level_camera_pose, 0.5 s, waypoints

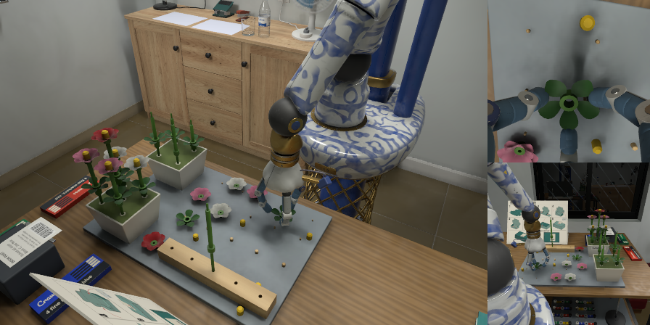R 83 591 601, 0 100 0, -80 0 -59, 44, tips 0 -30 147, 26 15 146, -26 15 147. Base. Camera 1426, 0 60 80, 100 1 0
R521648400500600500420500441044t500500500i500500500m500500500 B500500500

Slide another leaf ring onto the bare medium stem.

R504627408500600501434500425029t500501500i498499500m503499499
